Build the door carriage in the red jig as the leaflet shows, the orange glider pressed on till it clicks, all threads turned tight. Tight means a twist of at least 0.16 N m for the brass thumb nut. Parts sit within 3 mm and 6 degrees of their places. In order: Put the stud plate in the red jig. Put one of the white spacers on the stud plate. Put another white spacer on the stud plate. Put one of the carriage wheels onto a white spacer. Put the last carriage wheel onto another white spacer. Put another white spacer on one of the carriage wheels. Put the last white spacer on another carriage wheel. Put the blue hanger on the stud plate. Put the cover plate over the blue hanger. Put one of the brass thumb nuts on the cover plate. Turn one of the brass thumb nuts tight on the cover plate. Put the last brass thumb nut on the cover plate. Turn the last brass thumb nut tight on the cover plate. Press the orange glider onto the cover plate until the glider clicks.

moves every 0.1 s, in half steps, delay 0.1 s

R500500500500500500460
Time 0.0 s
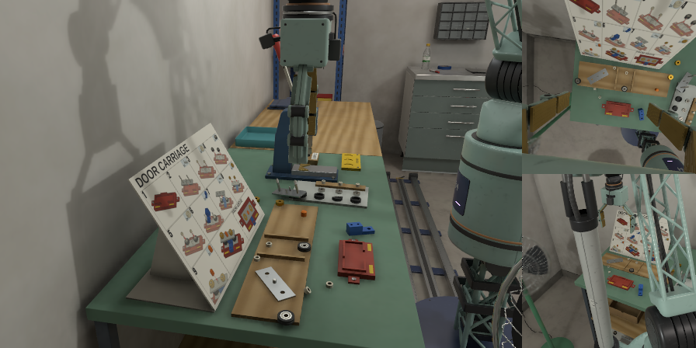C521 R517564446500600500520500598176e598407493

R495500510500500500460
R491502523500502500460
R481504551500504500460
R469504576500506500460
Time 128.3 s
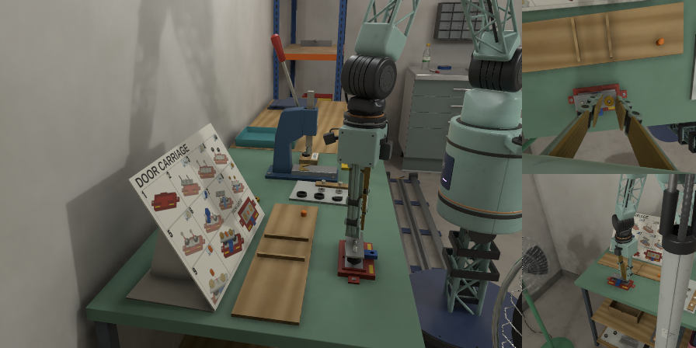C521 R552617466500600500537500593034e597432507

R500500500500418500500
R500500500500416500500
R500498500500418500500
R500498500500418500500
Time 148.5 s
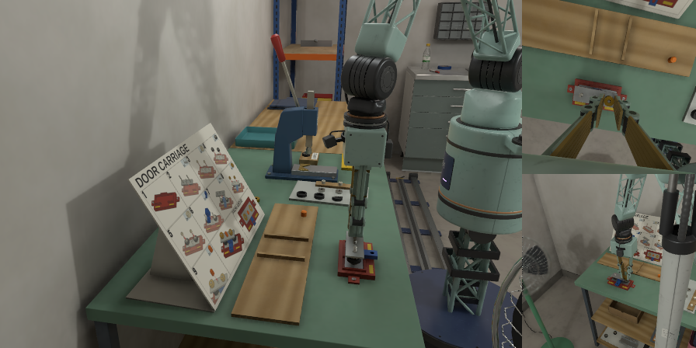C521 R552617466500600500518500598024e597432507

hold
hold
hold
hold
R500500500500528500500
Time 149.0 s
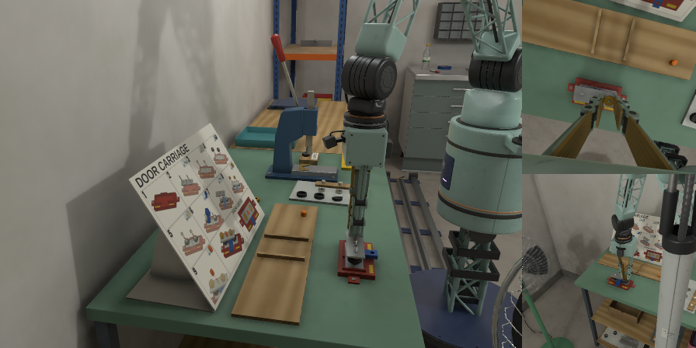C521 R552617466500600500511500599024e597432507

R500500500500556500500
R500500500500570500500
R500500500500572500500
R498500500500572500500
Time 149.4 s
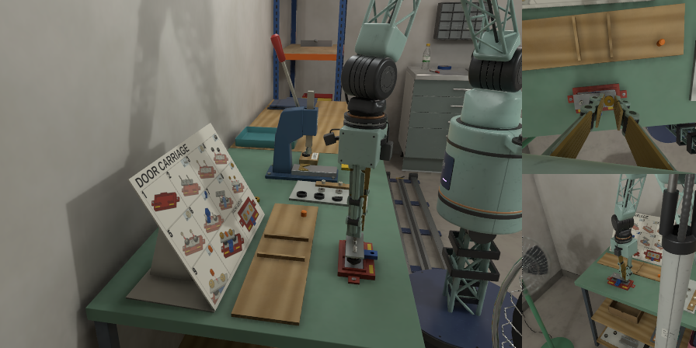C521 R552617466500600500548500588025e597432507

R500500500500572500500
R500500500500570500500
R500500500500564502500
R500500500500542500500
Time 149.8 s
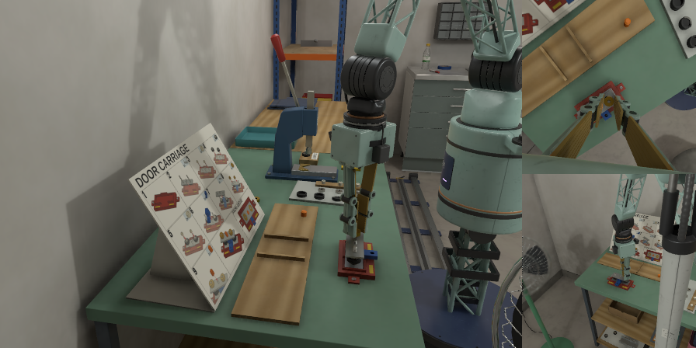C521 R552617466500600500584500554025e597432507

R500500500500518500500
hold
hold
R500500500500502500510
R500500500500502500509
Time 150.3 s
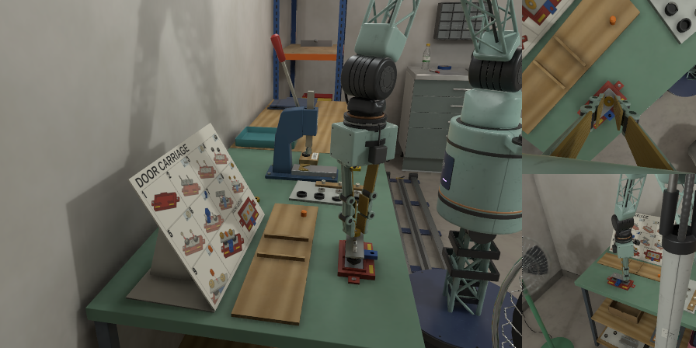C521 R552617466500600500591500542025e597432507

hold
hold
hold
hold
R498486502500498500500
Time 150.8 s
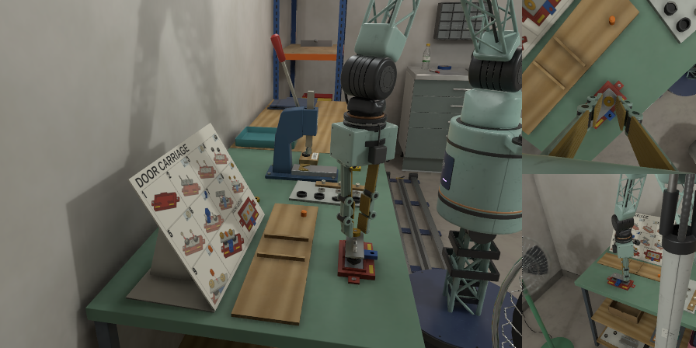C521 R552617466500600500591500541034e597432507

R494474508500494500500
R478474525500484500500
R461488546500472500508
R442500566500456500500
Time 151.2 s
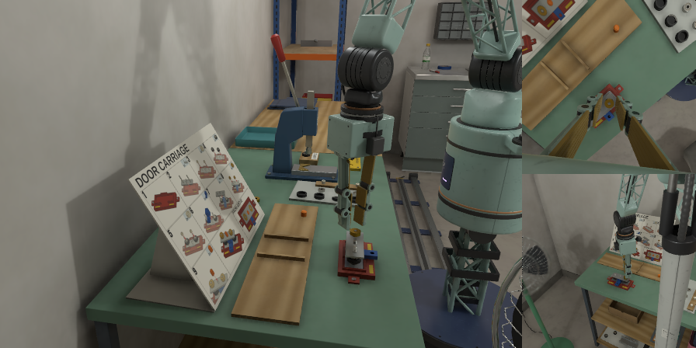C521 R549613469500600500587500549034e598429510

R435506578500444500500
R433510580500438500500
R435508576500434500500
R439506570502434502500
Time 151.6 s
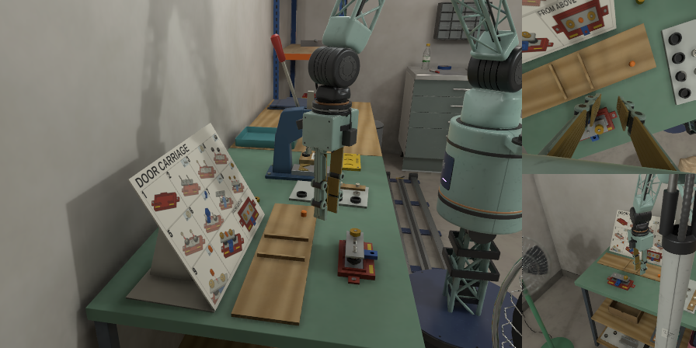C521 R535614485501600499560500580042e589430520

R444508569502434502500
R446508567502434502500
R446508567502434502500
R446506565502434502500
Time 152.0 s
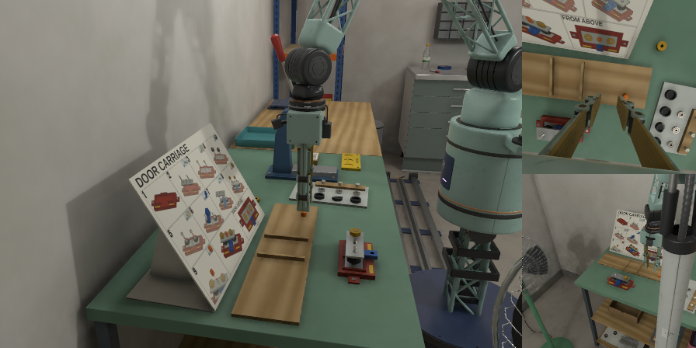C521 R523615500501600499515501599042e581432530

R446506565502434502500
R446506565502434502500
R444508567502434502500
R439508572502436502500
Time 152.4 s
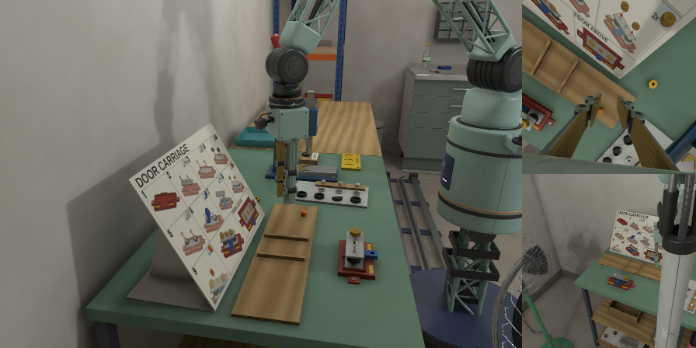C521 R512617514501600499467501594042e574435539

R435508576502436502500
R435508576502440502500
R437510574502446504500
R448518563502458504500
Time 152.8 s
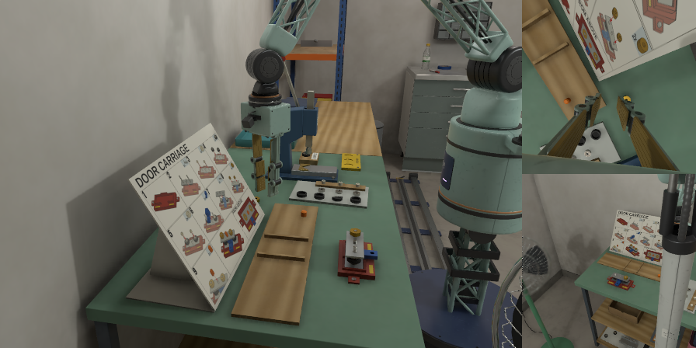C521 R498618530501600499428501570042e566439549

R461522546502472502500
R481526523502486502500
R494524508
hold
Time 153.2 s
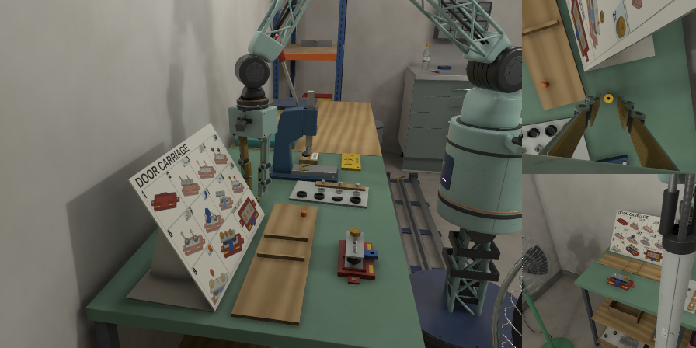C521 R491623538501600499417502556042e560444556

R502504498502500502500
hold
hold
R498510500
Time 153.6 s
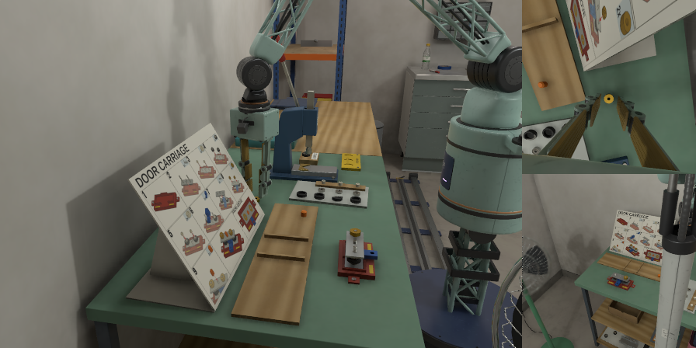C521 R492624538500600500417500555042e560445555

R498518500
R500522500
R502516500
R500510500
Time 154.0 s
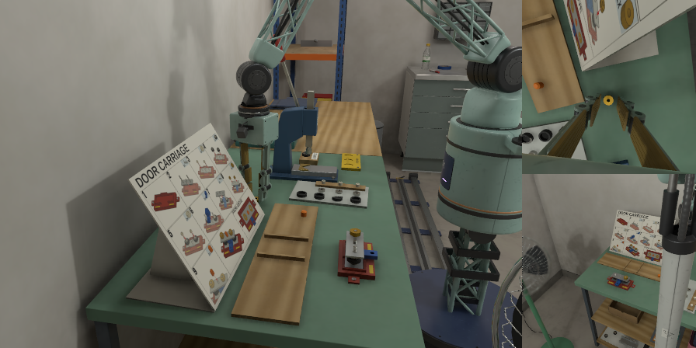C521 R492628538500600500417500556042e558447554

R500504500500500500474
R500500500
hold
hold
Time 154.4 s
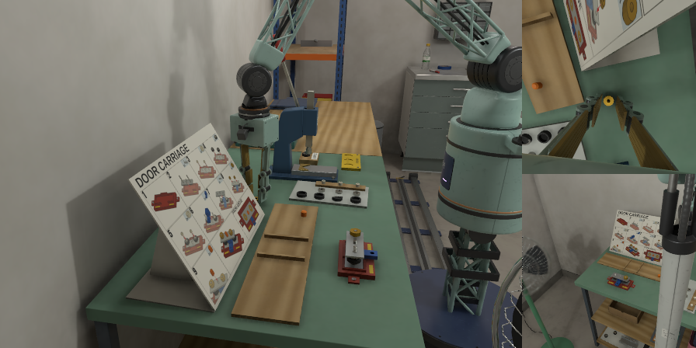C521 R492628538500600500417500556030e558448554

hold
hold
R500498498
R502486498
R504474492500496500500
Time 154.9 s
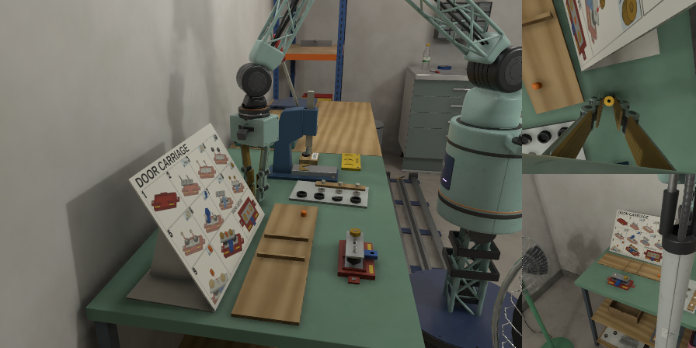C521 R492628538500600500417500556024e558448554

R518468473500492500500
R531474450500486500500
R547476427500478500500
R558480411500472498500
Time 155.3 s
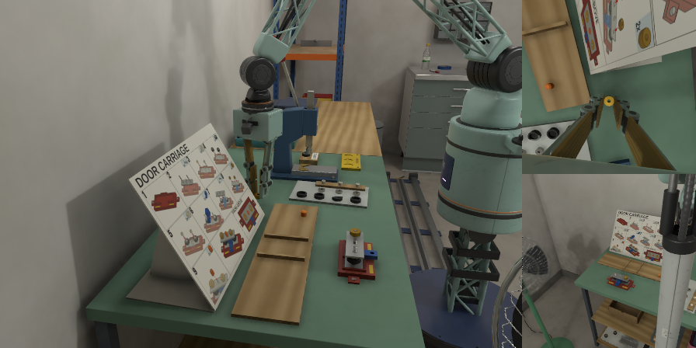C521 R495623532500600500414500551024e562443551

R560482404500468498500
R560482404500466498500
R560480406498462498500
R560482406498460498500
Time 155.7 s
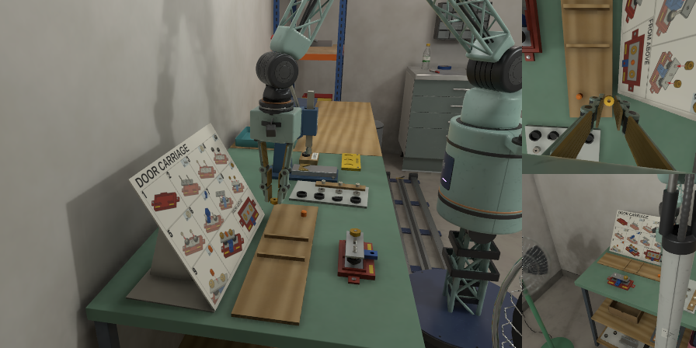C521 R507619513499600501405499530024e571438538

R560482406498458498500
R560480406498458498500
R558480405498458496500
R560482406498458496500
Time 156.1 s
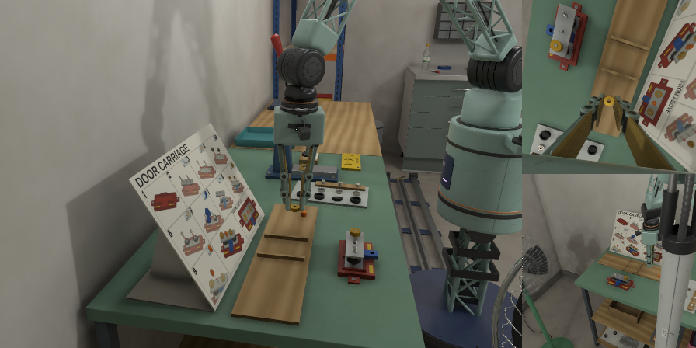C521 R520615493499600501400499500024e581434526

R560482406498458498500
R560482404496460498500
R558480403496464498500
R558482407498468498500
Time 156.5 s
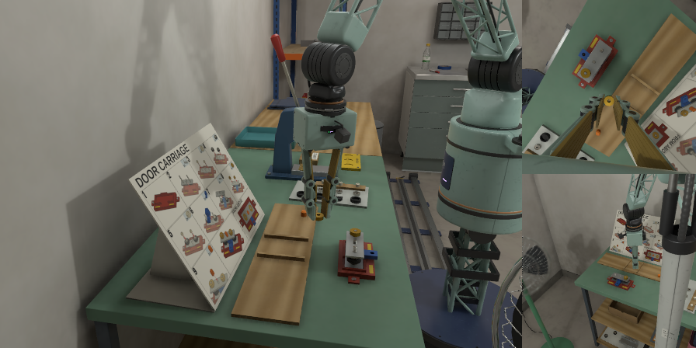C521 R533611473499600501405499470024e590432515

R558482411498472498500
R551486419498476498500
R538502438496482498500
R525518457496488498500
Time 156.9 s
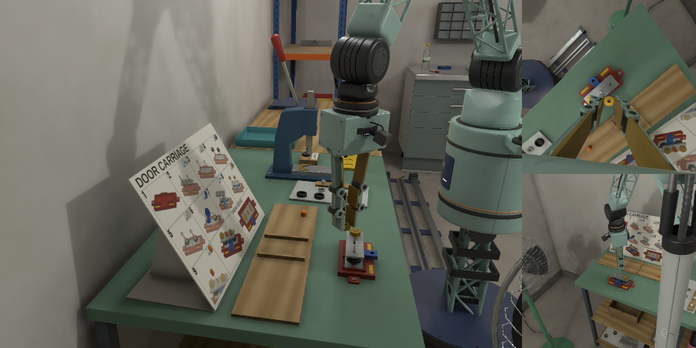C521 R544607454499600502413500450024e600432505

R511526479
R504522494
R500514502
hold
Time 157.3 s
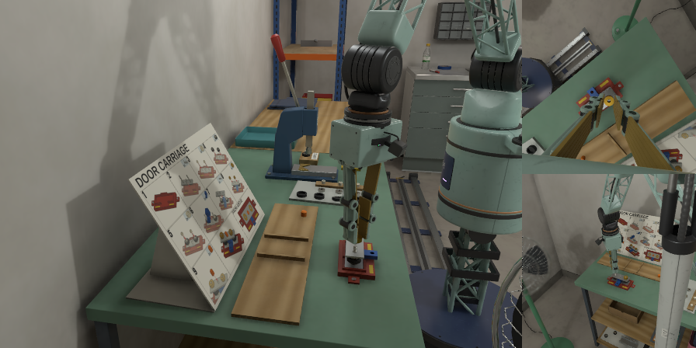C521 R548611448500600501416500445024e600435500

hold
hold
R500504500
R500506500
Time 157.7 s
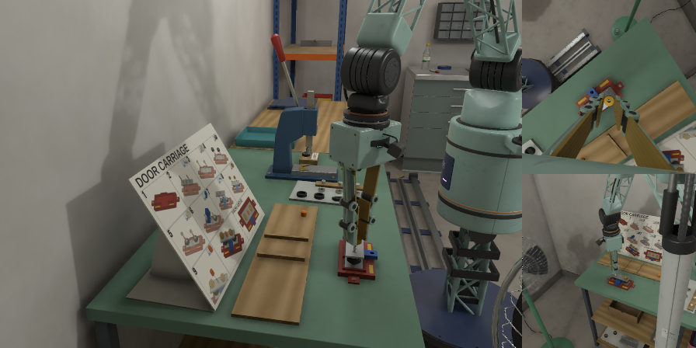C521 R548612448500600500416500446024e600435500

R500508500
R500508500
R500510500
R500510500
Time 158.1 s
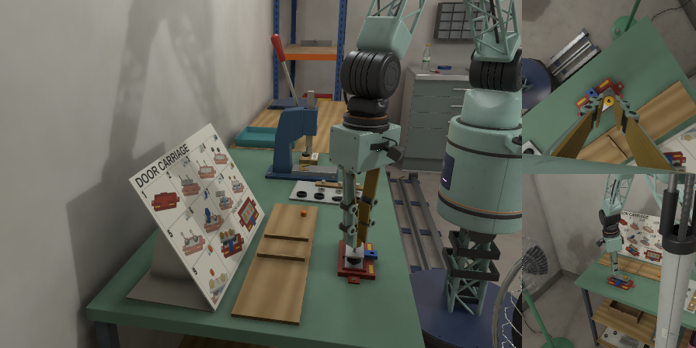C521 R548614448500600500416500446024e599436500

R500508500
R500508500
R500510500
R500510500
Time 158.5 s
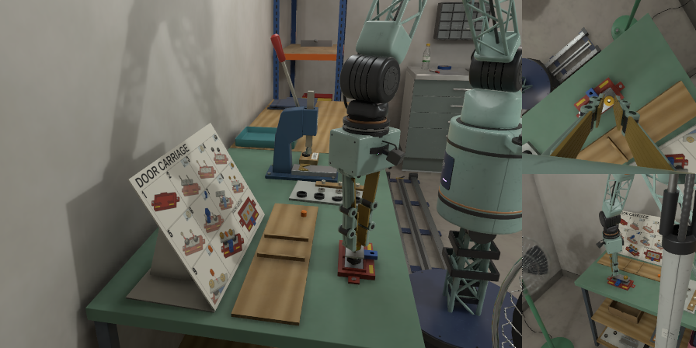C521 R548615448500600500416500446024e598437499

R500500500
hold
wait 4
R500500500500534500500
R500500500500568500500
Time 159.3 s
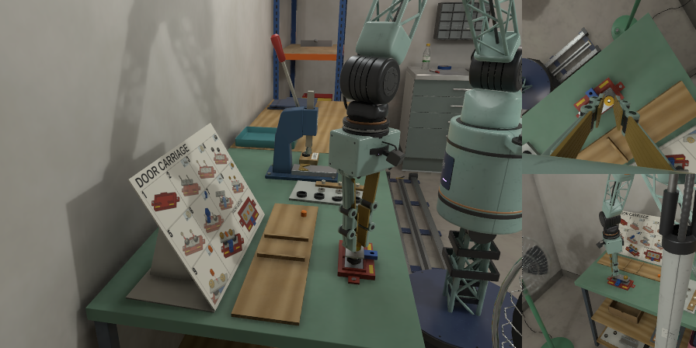C521 R548616448500600500415500448024e598437499

R500500500500580500500
R500500500500580500500
R500500500500580500500
R500500500500582500500
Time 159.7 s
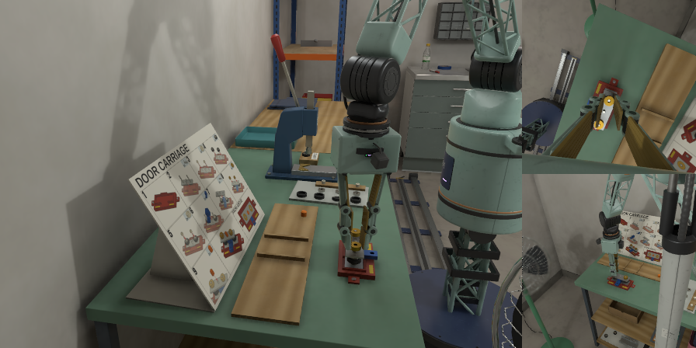C521 R548616448500600500400500504024e598437499

R498500500500582500500
R498500500500582500500
R498500500500582500500
R500500500500582500500
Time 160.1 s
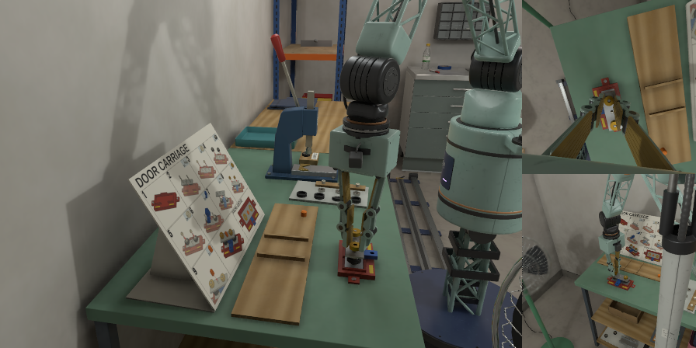C521 R548616448500600500420500560024e598437499

R500500500500582500500
R500500500500580500500
R498500500500582500500
R498500500500582500500
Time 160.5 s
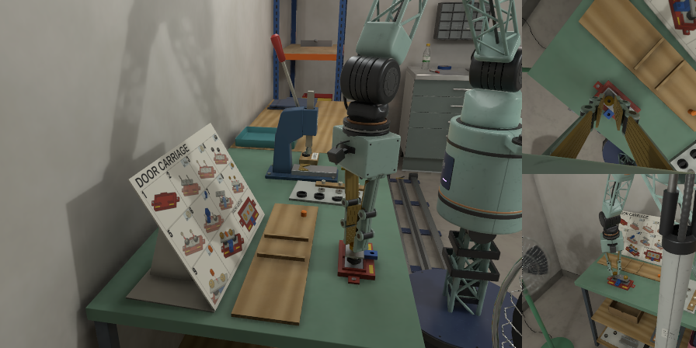C521 R548616448500600500468500595024e598437499

R498500500500582500500
R500500500500582502500
R500500500500582502500
R500500500500582500500
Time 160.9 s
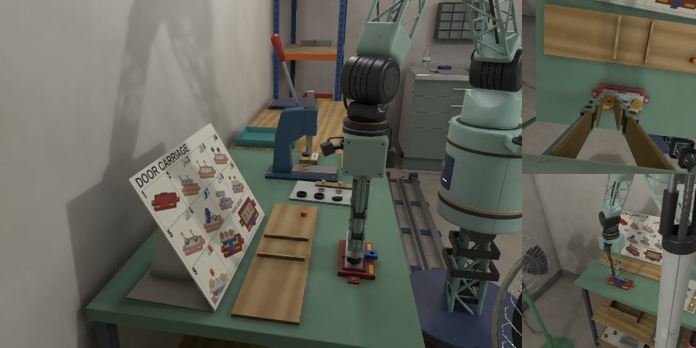C521 R548616448500600500528500596024e598437499

R498500500500580500500
R498500500500582500500
R500502500500582502500
R500500502500582500500
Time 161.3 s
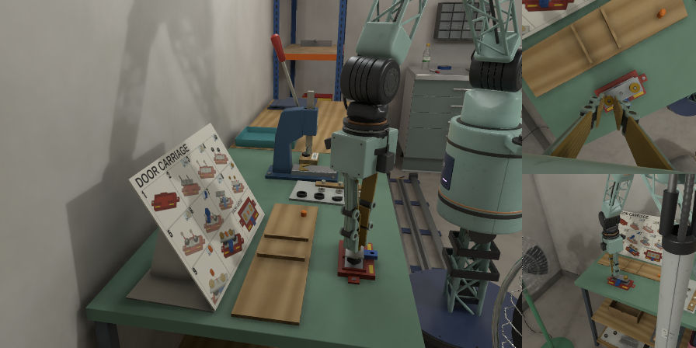C521 R548616448500600501578500563024e598437499

R500500502500582500500
R498500500498582500500
R500500500500582502500
R500500500500582502500
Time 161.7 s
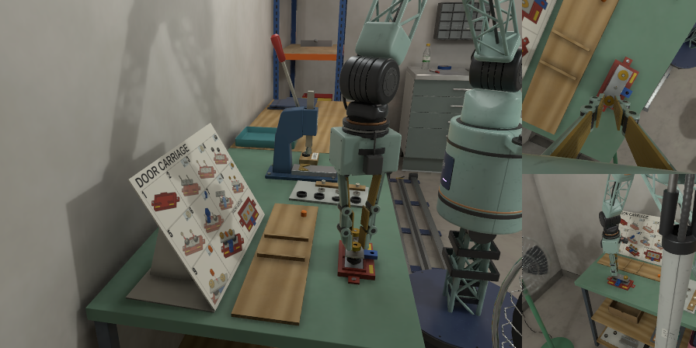C521 R548616448500600500600500507024e598437499

R498500500500580500500
R498500500500576500500
R498500500500548500500
R500500500500518502500
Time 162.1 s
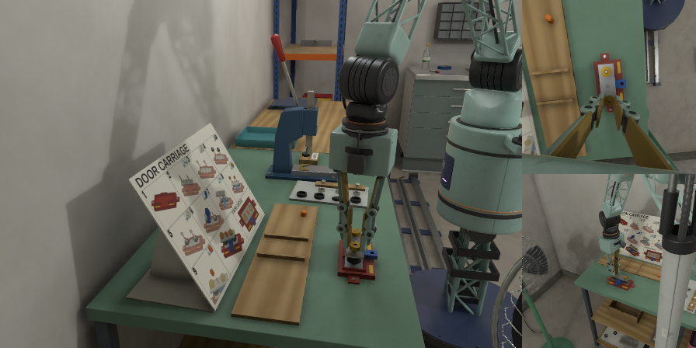C521 R548616448501600500588500453024e598438499

hold
hold
R500502500500466500510
R500502500500432500509
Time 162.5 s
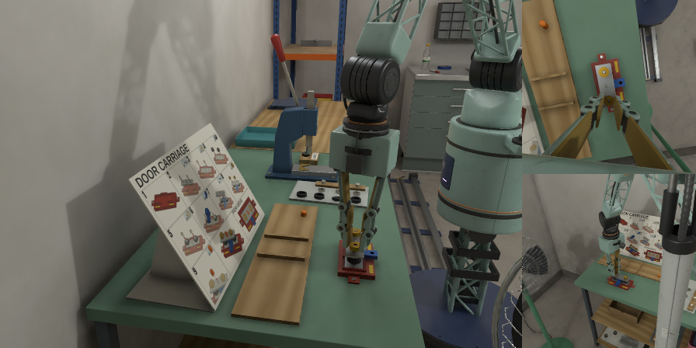C521 R548616448500600500588500452024e598437499

R500502500500418500500
R500502500500418500500
R500500500500418500500
R500500500500418500500
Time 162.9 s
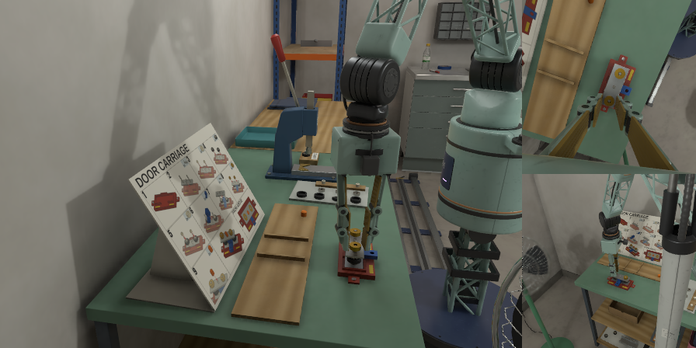C521 R548616448500600500600500509034e598438499

R500500500500418500500
R500500500500418500500
R500500500500418500500
R500500500500418500500
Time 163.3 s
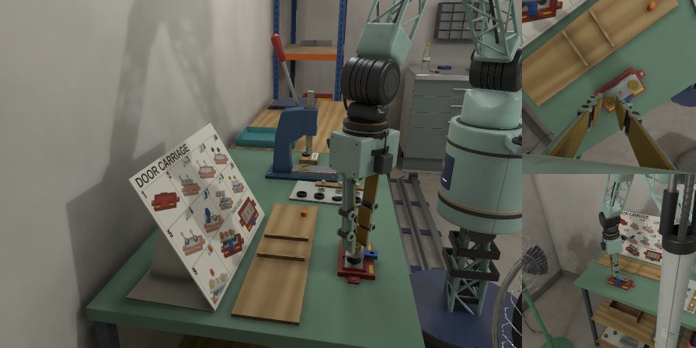C521 R548616448500600500576500565034e598437499

R500502500500418500500
R500502500500418500500
R500500500500418500500
R500500500500418500500
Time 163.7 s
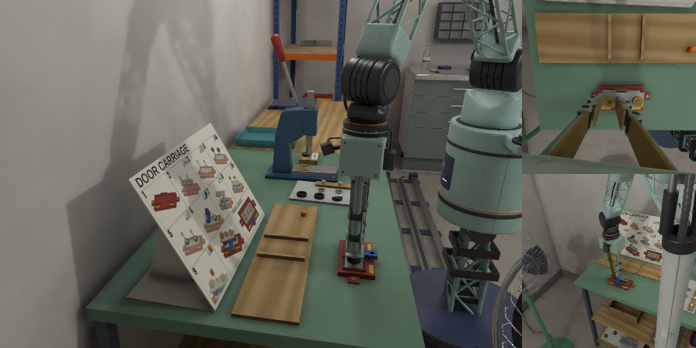C521 R548616448500600500525500597034e598438499

R500500500500420500500
R500502500500420500500
R500500500500418500500
R500500500500418500500
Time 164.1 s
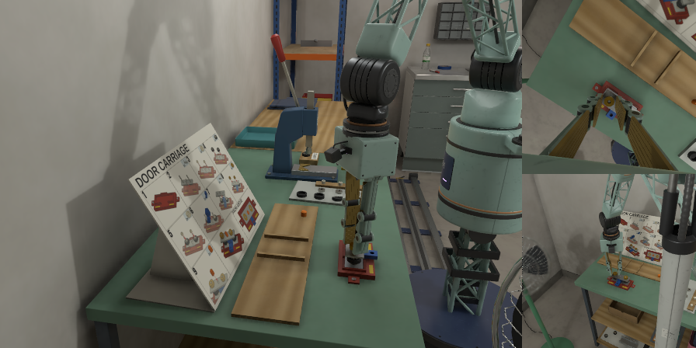C521 R548616448500600500466500594034e598438499

R500500500500418500500
R500500500500418500500
R500502500500418500500
R500502500500418500500
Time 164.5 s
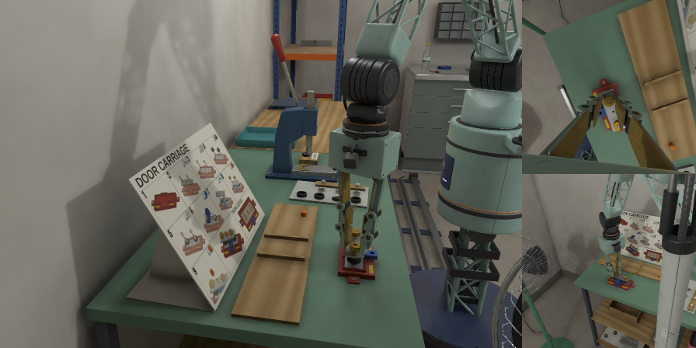C521 R548616448500600500418500558034e598438499

R500500500500418500500
R500500500500418500500
R500500500500418500500
R500502500500418502500
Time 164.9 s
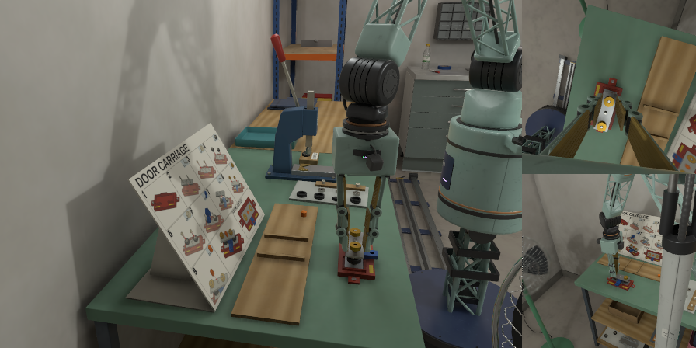C521 R548617448500600500400500500034e598438499

R500500500500418502500
R500500500500420500500
R498500500502420500500
R500502500500418500500
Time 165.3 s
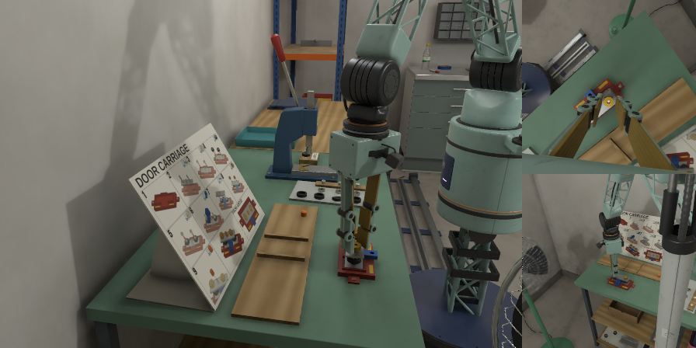C521 R548617448500600500417500444034e598438499

R502500500500438500482
R500500502500498500500
R500500500500554500500
R500500500500580500500
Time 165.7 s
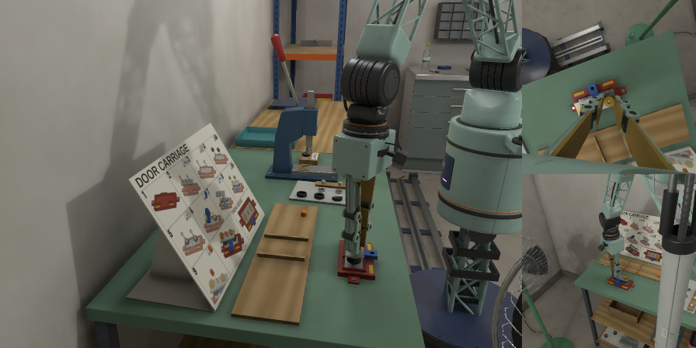C521 R548617448500600500432500426025e598438498

R500500500500584500500
R500500500500584500500
R500500500500584500500
R500500500500582500500
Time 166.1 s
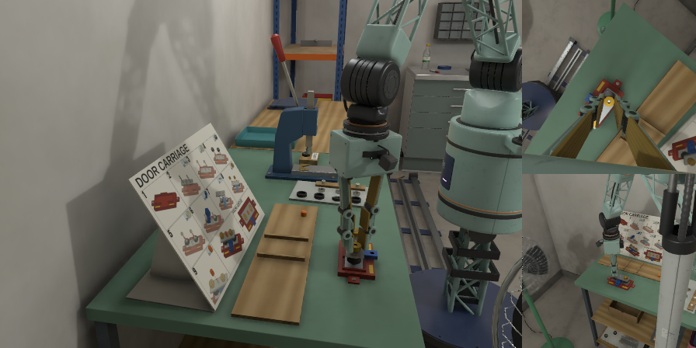C521 R548617448500600500402500479025e598438498

R498500500500582500500
R498500500500582500500
R498500500500582500500
R500500500500582502500
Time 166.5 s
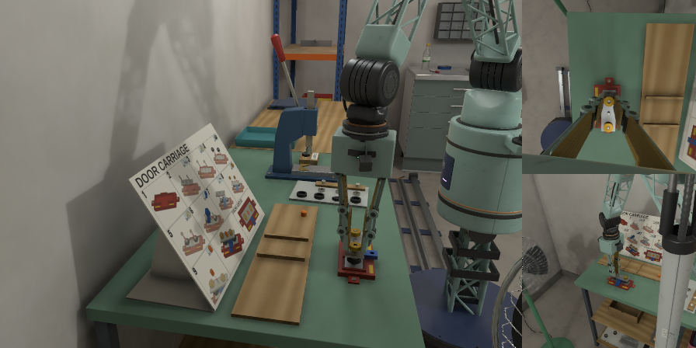C521 R548617448500600500408500539025e598438498

R500500500500582502500
R500500500500582500500
R498500500500580500500
R498500500500580500500
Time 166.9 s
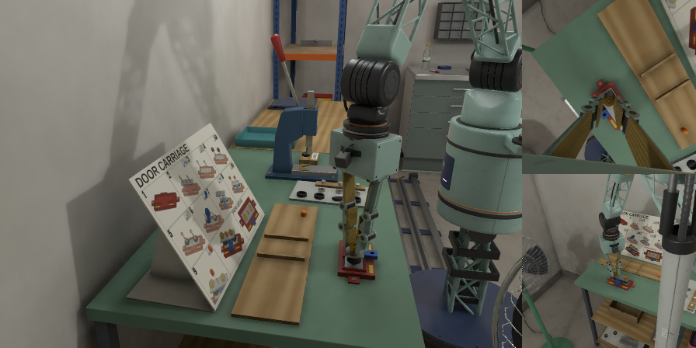C521 R548617448500600500446500584025e598438498

R498500500500582502500
R498500500500582500500
R500500500500582500500
R498500500500582500500
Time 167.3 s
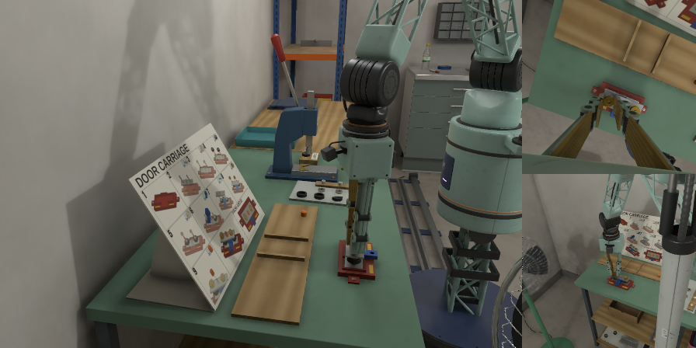C521 R548617448500600500504500600025e598438498

R500500500500582502500
R498500500500582502500
R500500500500582500500
R498500500500582500500
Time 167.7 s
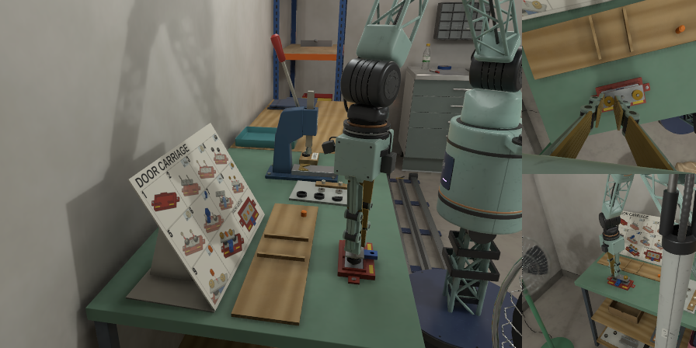C521 R548617448500600500560500580025e598438498

R498500500500582500500
R500500500500582502500
R500500500500582502500
R500500500500582502500
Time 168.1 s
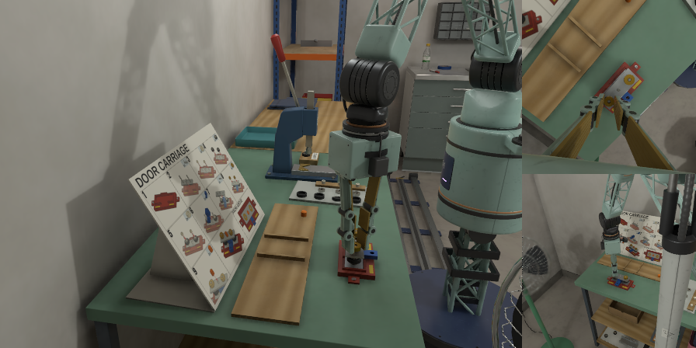C521 R548617448500600500595500531025e598438498

R498500500500580500500
R498500500498580500500
R500500500500582502500
R500500500500568502500
